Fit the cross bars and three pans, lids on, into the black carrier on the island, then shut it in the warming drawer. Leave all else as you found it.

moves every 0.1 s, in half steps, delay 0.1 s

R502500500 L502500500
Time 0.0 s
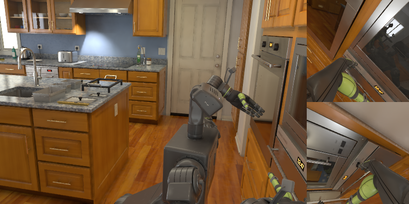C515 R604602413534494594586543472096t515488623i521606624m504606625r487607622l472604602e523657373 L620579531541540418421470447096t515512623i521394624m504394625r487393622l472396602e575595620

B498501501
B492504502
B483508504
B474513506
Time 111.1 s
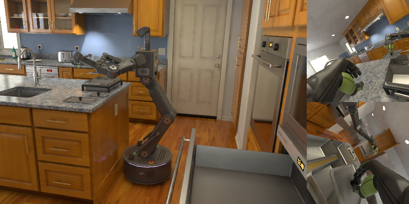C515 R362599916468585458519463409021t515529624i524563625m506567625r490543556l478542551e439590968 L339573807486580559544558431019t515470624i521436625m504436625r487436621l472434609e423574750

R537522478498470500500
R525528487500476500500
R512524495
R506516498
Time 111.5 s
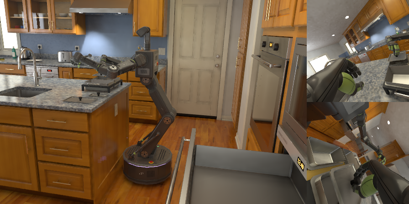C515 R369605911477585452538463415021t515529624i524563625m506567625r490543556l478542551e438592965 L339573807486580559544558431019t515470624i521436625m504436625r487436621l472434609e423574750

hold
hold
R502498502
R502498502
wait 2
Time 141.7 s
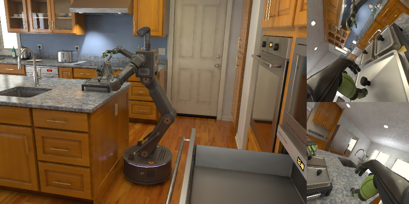C515 R371573973466580450433442453044t515517624i524576625m506576625r490540566l478539559e467579991 L373606862454585525523538411052t518491625i524424625m506424625r490460566l479461560e425602763

L504470498
L502488498t498494500
hold
hold
hold
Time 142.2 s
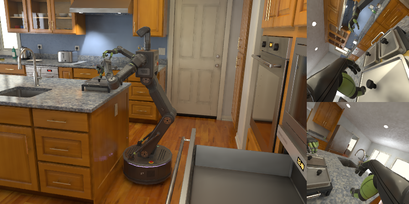C515 R371573973466580450433442453044t515517624i524576625m506576625r490540566l478539559e467579991 L374601862454585525523539411044t515483625i524424625m506424625r490460566l479461560e422600764

Lt500503500i500496501m500498500r500500501
Lt500512501i499486502m500490501r500502512l500501504
Lt500522500i498480501m499480501r498488541l501500525
Lt500525498i498476498m498475500r495457554l497477546
Lt500519497i498484497m498479499r497434541l492443540
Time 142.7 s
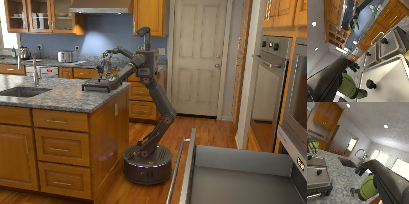C515 R371573973466580450433442453044t515517624i524576625m506576625r490540566l478539559e467579991 L374601862454585525523539411074t515498626i522407627m506410627r489459593l480463575e422600764

Lr499450517l491440520
Lr502470500l496461500
Li500499500r501489498l500484495
Ll501492496
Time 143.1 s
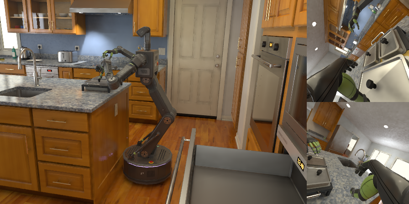C515 R371573973466580450433442453044t515517624i524576625m506576625r490540566l478539559e467579991 L374601862454585525523539411096t515512623i521395624m504394626r487398622l471403606e422600764

hold
hold
hold
Rt500495501i499506501m500503500r500499502
Rt500486501i499513501m500511501r500497515l501498508
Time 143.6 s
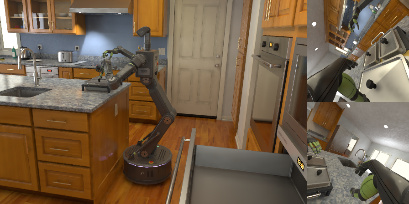C515 R371573973466580450433442453044t515517624i524576625m506576625r490540566l478539559e467579991 L374601862454585525523539411096t515512623i521394624m504394625r487394621l472396602e423600764

Rt500477500i498523500m499521501r498516544l500504531
Rt500476498i498522498m498525500r496551553l496531547
Rt500483497i498514498m498519498r497566538l492562536
Ri499507498m499511498r500546514l492557515
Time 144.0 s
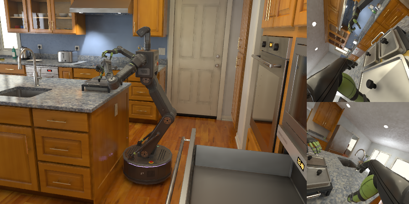C515 R371573973466580450433442453086t515496625i522598626m505596627r488553609l479542591e467579991 L374601862454585525523539411096t515512623i521394624m504394625r487394621l472396602e423600764

Rr501521499l496538495
Rm500501500r500510498l500512495
Ri500501500l501506496
Rl501504498
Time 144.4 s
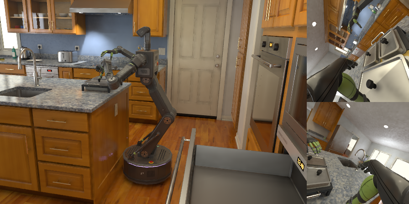C515 R371573973466580450433442453096t515488623i521605624m504606625r488602622l471601604e467579991 L374601862454585525523539411096t515512623i521394624m504394625r487394621l472396602e423600764

hold
Rl501500500
Rl501500500
hold
Rl500501500
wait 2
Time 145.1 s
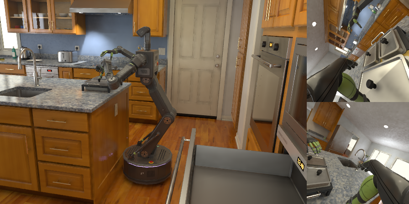C515 R371573973466580450433442453096t515488623i521606624m504606625r487607622l472605602e467579991 L374601862454585525523539411096t515512623i521394624m504394625r487394621l472396602e423600764

hold
R513514479510490502500t500518501i500489501m500487500r500488500l500491505 L495498472496512496500t500483502i500511501m500512500r500512500l500509505
R526530459520480505500i500488501l500490505 L488498445490524492500
R532540441526472505500t500516501i500486500m500488500r500488500l500490505 L483494423489532488500t500485501i500513501m500511500r500512500l500509504e512450454
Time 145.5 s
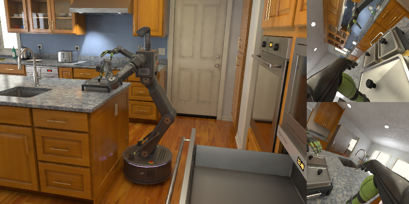C515 R372575971467581451435443450096t515491623i521603625m504604625r487605622l473601604e467580991 L373601861456586525520537409096t515509624i521397625m504396626r488396622l472397603e423598761

R539546434528468505500t500514500i500489500m500488500r500488500l500489502 L482492413489536486500t500490500i500511500m500511500r500512500l501509503e509460466
R541552430530466505500t500515500i500488500m500488500r500488500l500489501 L480492407489538486500t500490500i500511500m500512500r500512500l501508502
R541554430532464505500t500514500i500487500m500488500r500488500l500487500 L480498409487540485500t500488500i500510500m500512500r500512500l500517502
R543556430532462505500t500511500i500488500m500488500r500488500l500488500 L481512421487540485500t500489500i500511500m500512500r500512500
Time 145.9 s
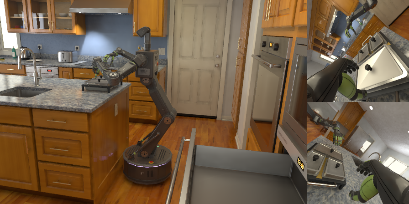C515 R379586958473589462452454426058t515513624i521586625m504586625r487587622l473585609e470583991 L369601843472592526499527404063t515491625i521414626m504412626r488413622l473410609e425588754

R541558434532464505500t500501500i500488500m500488500r500488500l500494500 L486526439489538486500t500491500i500512500m500512500r500512500l500512500
R536564441530466505500t500501500i500495500m500494500r500493500l500495500e494506496 L493530466492524492500t500500499i500504500m500505500r500505500l500501500
R528562455526470505500t500501500i500495500m500495500r500495500 L500522488t501490498i500506499m500504499r500505500l500503500
R517546475516480503500i500498500r500497500 L504512498t500497500i500504500m500504500r500503500
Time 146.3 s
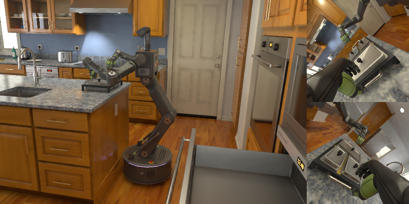C515 R388600944478595478476473407036t515521624i521572625m504573625r487574622l473575609e470585990 L366605829487596524477521405039t515480625i521426626m504426626r488426622l472425609e422587756

R508528490m500499500
R502512500t501513497i500493498m500496499 Lt500494499i500505499m500503499
R502504502t501504500i500497500m500499500 Lt502477494i500513497m500507498
Rt501511498i500494499m500496499 Lt500501500i500499500m500501500
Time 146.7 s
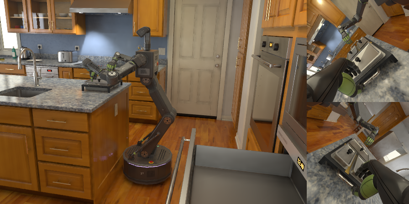C515 R390607941479596483485480403030t515524624i521569625m504570625r487571622l473573609e469587989 L366607829487596524477520405031t515476624i521430625m504430625r488429622l472427610e422588756

Rt500494502i500504501m500501501 Lt499507501i500496501m500499501
Lt499513503
Rt499493501
hold
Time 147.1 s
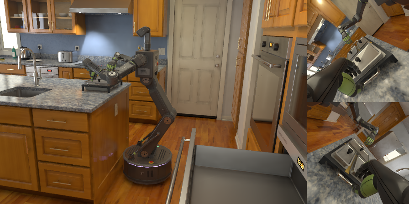C515 R390607942479596483485479403026t515527624i521568625m504569625r487571622l473573609e470587989 L366607829487596524477520405029t515475624i521431625m504431625r488429622l472427610e422588756

hold
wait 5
L504498502
hold
hold
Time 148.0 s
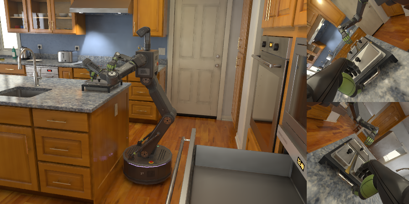C515 R390607942479596483485479403030t515524624i521570625m504570626r487571622l473573609e470587989 L366607829487596524477520405031t515476624i521430625m504430625r488429622l472427610e422588756

hold
R500508500502500500500 L500514498500498498500
R500520500502502498500 L500530498
R500528498 L500536498
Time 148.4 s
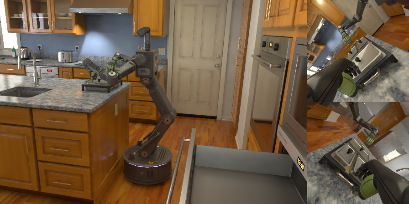C515 R390608942479596483485480403030t515524624i521570625m504570626r487571622l473573609e469587989 L366609829487596523478520405031t515476624i521430625m504430625r488429622l472427610e422588756

R500532500 L502534498
R502530500502500500500 L502530500
R502524500 L502524500
R502516498 L502516500
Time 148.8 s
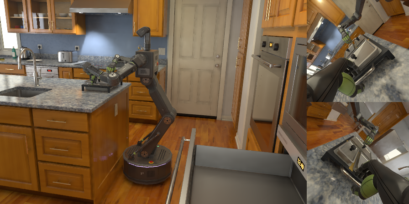C515 R389615942480597484484481403030t515524624i521570625m504570626r487571622l473573609e470589988 L366616829488596524478520405031t515476624i521430625m504430625r488429622l472427610e424591756

R502510498 L502510500
L502504500
R502500500
hold
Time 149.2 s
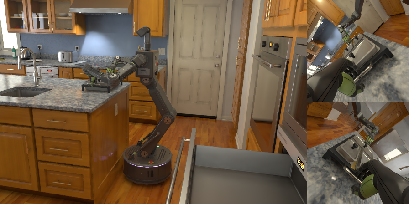C515 R389618942480597484484481403030t515524624i521570625m504570626r487571622l473573609e471590988 L366619829488596523478520405031t515476624i521430625m504430625r488429622l472427610e425592756

hold
Rt500505500i500495500m500494500r500495500l500495500 Lt500494500i500505500m500505500r500505500l500504500
hold
Rt500505500i500495500m500494500r500495500l500495500 Li500505500m500505500r500505500l500505500
Rt500504500i500495500m500494499r500494500l500495500 Lt500495500i500505500m500505500r500505500l500506500
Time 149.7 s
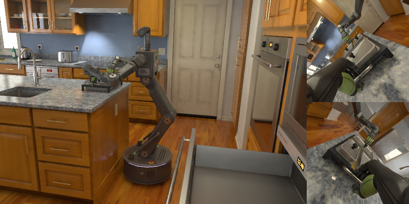C515 R389618942480597485484481403022t515528624i521566625m504565626r487566622l472569609e471590988 L366619829488596523478520405022t515471624i521434625m504434625r488434622l472430610e425592756

Rt500504500i500495500m500494500r500495500l500495500 L502498498t500496500i500505500m500505500r500505500l500506500
Ri500495500m500495500r500494500l500495500 Lt500496500i500505500m500505500r500505500l500506500
Rt500504500i500495500m500495500r500494500l500495500 Lt500496500i500505500m500505500r500505500l501506500
Rt500504500i500495500m500499499r500494500l500496500 Lt500496500i500505500m500505500r500505500l501506500
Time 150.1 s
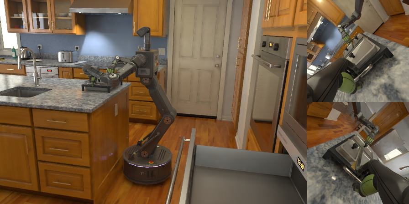C515 R389618942480597484484481403012t515532624i521560625m504559626r487561622l472563609e471590988 L366619829488596523478520405012t515467624i521440626m504440625r488439622l472437610e425592756

Rt500504500i500495500r500500499l500496500 L502498500t500495500i500506500m500505500r500501500l500506500
Rt500504500i500494500l500495500 Lt500495500i500506500m500500499l500506500
Rt500504500i500499500 Lt500495500i500503500l500505499
Rt500504500l500495500 Lt500495500i500500499
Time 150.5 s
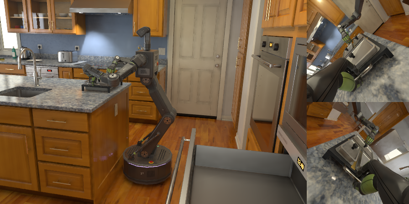C515 R389618941480597484484481403005t515537624i521556626m504559625r487560622l472557609e471590988 L366619829488596523478520405003t515462625i521444626m504442626r487440622l472445610e424592756

Rt500504500m499500500 Lt500492497i499507497m500504499r500502499l500503500
Rt500504500 Lt502477489i499516493m500509497r500504498
Rt500507498i499493498m500498500 Lt505465479i498524489m501513495r501506498l500502500
Rt502522490i499485494m501493497r501497499 Lt506463477i498525488m501512494r501506498
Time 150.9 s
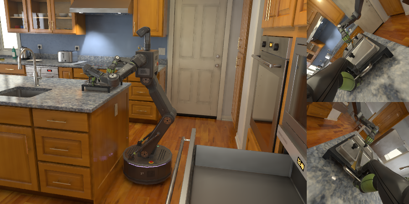C515 R389618942480597485484481403003t515540625i521557626m504559625r487561621l472553609e471590988 L366620829488597523478520405000t515458624i522446625m504444625r487441621l472448610e425592756

Rt505534480i498477489m501489495r501495498 Lr501506498
R504496500t505537477i498476488m501489494r501494498 Lt505466479m500509495r501507497
Rm500490495l500499500 L502490500500498500500
Rt505533480i497477489r501493498 Ll501501500
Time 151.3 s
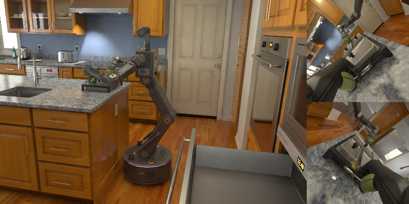C515 R389619942480597485484481403000t516545623i522554625m505556624r488560621l472553609e471590988 L366620829488596523478520405000t516457623i521447625m505446624r488441621l472449609e425592756

R504488498l501499500 L504488498
R504480498 L504480498
R504468500 L504468498
R504446500 L504448498
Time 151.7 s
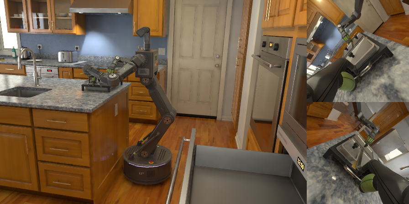C515 R389618942480597485484481403000t516544623i522554625m504555624r488560621l473552609e471590988 L366619829488597523478520405000t516457623i521448625m505446624r488441621l472449609e425592756

R504430500500500502500 L506426498
R504414500500502504500 L506416498500498502500
R506412500 L506418498
R506418500500500502500 L506422498502500502500
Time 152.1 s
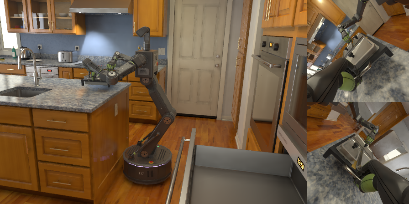C515 R389604942479596485484481403000t516544623i522553625m504555624r488560621l473552609e469587989 L366605829487596523478520404000t516457623i521448625m505446624r488441621l472449609e422588756

R504428500500500502500 L504428498502500502500e484474503
R502440500 L504444498
R504456500500500502500 L504458496
R506474500 L504476498
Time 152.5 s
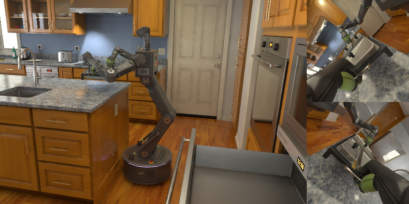C515 R389591942478596485484481403000t516544623i522553625m504555624r488560621l473552609e465582989 L366593829486596524478520405000t516457623i521447625m505446624r488441621l472449609e419583756

L504484498500498502500
R504490500
Rr500493497
L504492498500500500500
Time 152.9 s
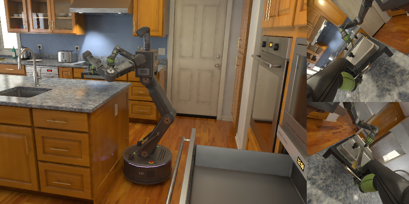C515 R389590942478596485485481403000t516544623i522553625m504555624r488560621l473552609e465581989 L366592829485596524478520405000t516457623i521447625m505446624r488441621l472449609e419582756

Lt505467480i498522489
hold
B501504504
B501511512
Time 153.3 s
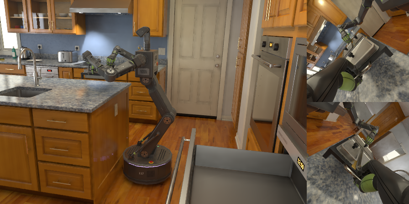C515 R389590942478596485485481403000t516544623i522553625m504555624r487560621l473552609e465581989 L366592829485596523478520405000t516457623i521447625m505446624r488441621l472449609e419582756

B502520521
B503527530
B504535538
B504542545
